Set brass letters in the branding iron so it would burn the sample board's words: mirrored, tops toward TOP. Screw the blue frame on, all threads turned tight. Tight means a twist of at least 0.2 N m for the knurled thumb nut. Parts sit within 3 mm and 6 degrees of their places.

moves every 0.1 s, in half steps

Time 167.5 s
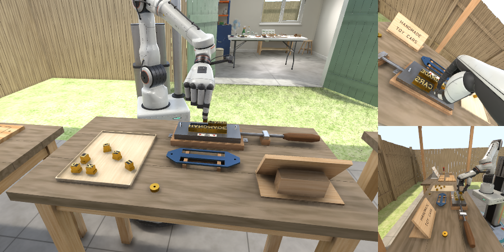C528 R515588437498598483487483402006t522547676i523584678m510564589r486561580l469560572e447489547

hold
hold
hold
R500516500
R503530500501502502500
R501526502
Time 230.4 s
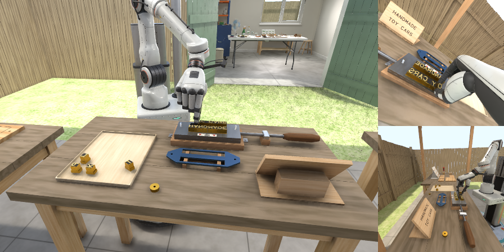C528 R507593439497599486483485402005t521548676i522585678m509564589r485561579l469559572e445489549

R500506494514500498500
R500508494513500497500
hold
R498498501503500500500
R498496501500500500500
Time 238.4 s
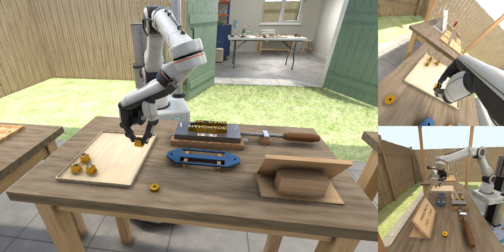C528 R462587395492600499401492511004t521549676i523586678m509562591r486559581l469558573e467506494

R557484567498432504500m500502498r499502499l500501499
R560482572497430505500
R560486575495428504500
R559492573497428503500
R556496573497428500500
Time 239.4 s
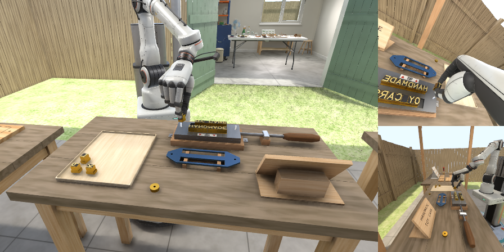C528 R494584432499598482467483407005t521549676i523586678m509564589r486560580l469559573e443489553

R537504547499450496500
R527510535500462497500
R514514517500480497500
R503516503
R497510497
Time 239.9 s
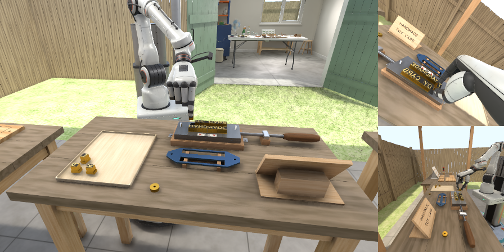C528 R501587440505598482495482402005t521549676i523586678m509564589r486560580l469559573e437492562

hold
hold
hold
hold
R499500498
R500500497
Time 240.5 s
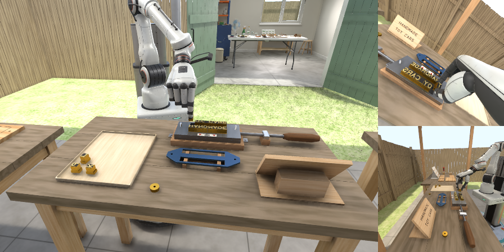C528 R501588439506598482495483402005t521549676i523586678m509564589r486560580l469559573e438491561

hold
R499498498
hold
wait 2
Rt503512496i501490497r500501499
hold
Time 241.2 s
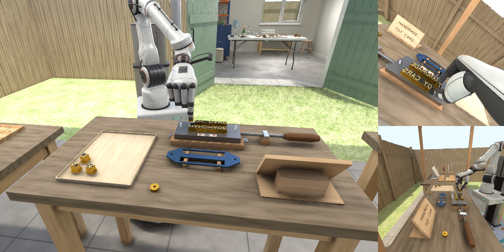C528 R501588439506598482495483402005t522549676i523586678m509564589r486561580l469559572e438491561

hold
R500510506
R501520507
R504518505501502502500
R506508500
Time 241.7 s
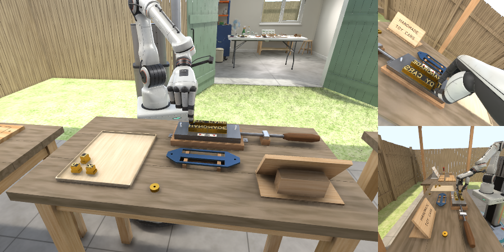C528 R502591440505598483494483402005t522549676i522586678m509564589r486561580l469559572e438491560

R506504500500500500500
R503504500
R500504500
R500502500500500503500
R500502503501500504500
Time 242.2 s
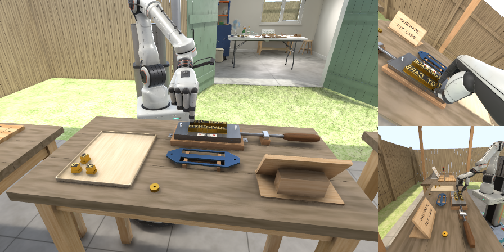C528 R502593440504598483494483402005t522549676i522586678m509564589r486561580l469559572e439491558

R501502504502500506500
R501502502507500505500
R502502496512500505500
R499506493515500506500
R499508493514500504500
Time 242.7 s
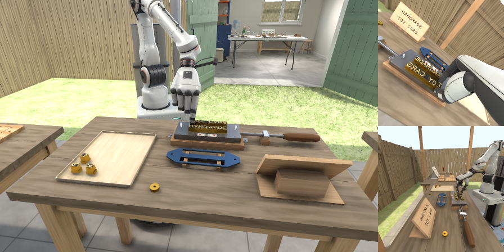C528 R503594440499600492495492400004t522550676i522587678m509564589r486561580l469559572e442490554

Rt501510498i501488497
R497504500503500500500
hold
hold
R497500503491500502500
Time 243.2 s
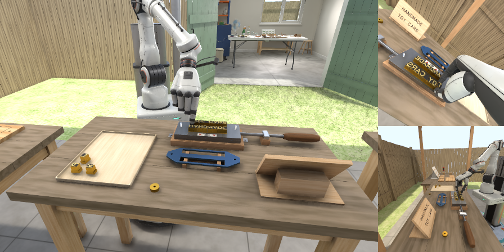C528 R503594440498600493495493400004t522550676i522587678m509564589r486561580l469559572e444489553

R495496504484500503500
R495498504481500503500
R497500503481500503500
R498502501
R500504500
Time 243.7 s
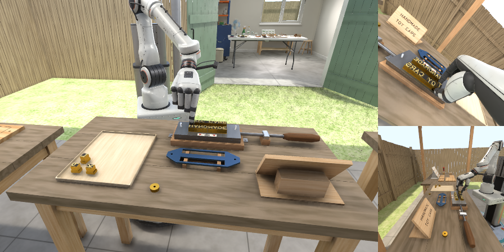C528 R502593440496598480495480402005t522549676i522587678m509564589r486561580l469559572e441490555

R500504503499500498500
R500504506
R497506503504500499500
R496508498510500499500
R496508495513500500500
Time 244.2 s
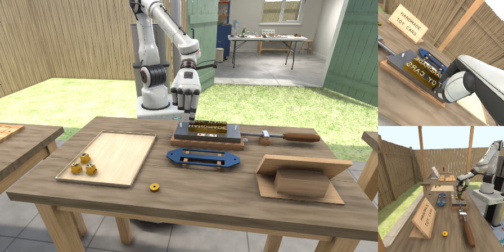C528 R502594440497599484495484401005t522550676i522587678m509564589r486561580l469559572e441490555

R497508497512500498500
hold
hold
hold
R496494501
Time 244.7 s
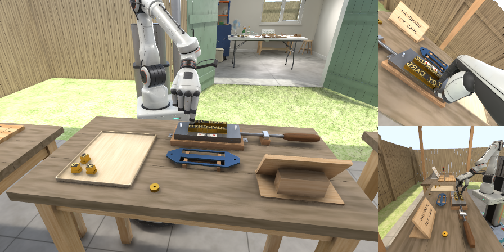C528 R502594440498599488495488401004t522550676i522587678m509564589r486561580l469559572e442490554

R494484500
R496470498
R495464494500500497500t500511496i502488496
R483474480501500492500
R472488466498500486500
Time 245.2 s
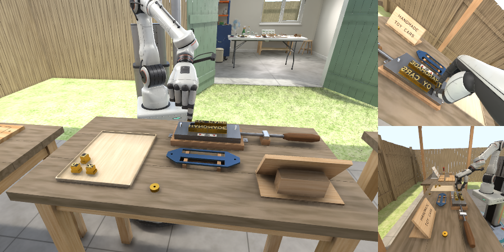C528 R500588437502599489495489401005t522549676i522586678m509564589r486561579l469559572e441490557

R465496459496500483500
R465498459496500483500
R468504462497500484500
R472508466497500487500
R480516480498500491500
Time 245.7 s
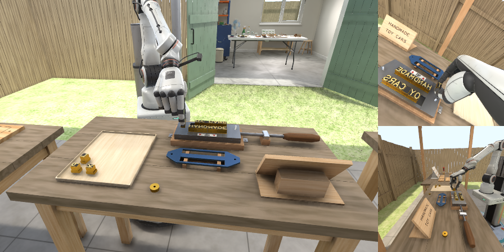C528 R493589426516598487493488401005t521549676i522586678m509564589r486561579l469559572e445490557

R491520492
R496520498
R498516501
R498510501497502500500
R498502501
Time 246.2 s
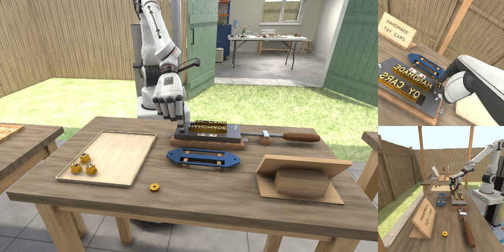C528 R492594426517598486493487401005t521549676i522586678m509564589r486561579l469559572e446489554

hold
hold
Rt501509498i501492498
Rt500503499i500497499
Rt500499500i500501500
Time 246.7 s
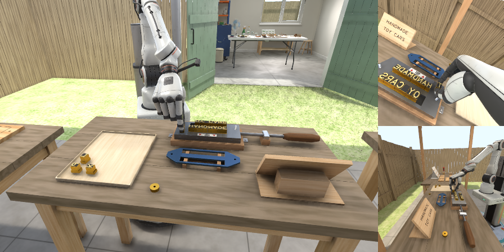C528 R492594426517598485493487401006t521548676i522587678m509564589r486561579l469559572e446489555

Rt500499500i500501500
Rt500498500i500502500
Rt500498500i500502500
Rt500497500i500502500
Rm500500501r500500501l500500501
Rt500497500m500501505r500497504l500500504
